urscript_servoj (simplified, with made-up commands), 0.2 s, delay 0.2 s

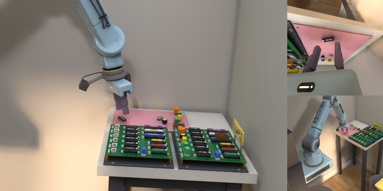R joints -20 46 2 102 -7 21 -9, 585 207 39, 20 10 -97, -43 90 0, 38. Torso joints 420. Camera 630 -1143 416, 2 97 -24, 100 0 6
servoj([-0.3412, 0.8089, 0.0400, 1.7856, -0.1252, 0.3749, -0.1500])
rq_move(120)
set_torso([0.420])

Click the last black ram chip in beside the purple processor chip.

servoj([-0.3574, 0.8731, 0.0252, 1.6139, -0.2204, 0.7516, -0.2502])
